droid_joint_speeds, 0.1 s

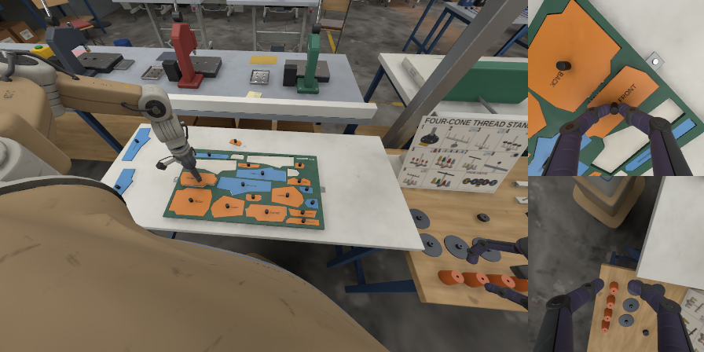R joints 118 55 -122 120 -75 9 119, 328 -357 181, 0 0 -100, 84 54 0, 34, tips 0 -26 146, 0 25 146. L joints 85 70 -113 107 -63 -10 14, 291 444 37, 0 0 -100, 36 93 0, 8, tips 0 10 146, 0 -14 146. Torso joints 565. Base. Head 28 56. Camera 80 34 602, 49 26 -83, 47 -88 0

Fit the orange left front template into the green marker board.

[0.00, 0.00, 0.00, 0.00, 0.00, 0.00, 0.00, 0.73, 0.000, 0.000, 0.000, 0.000, 0.000, 0.000, -0.03, -0.03, 0.00, -0.04, 0.03, -0.01, -0.01, 1.00, 0.000, 0.000, 0.000, 0.000, 0.000, 0.000, 0.000, 0.000, 0.000, 0.00, 0.00, 0.00]
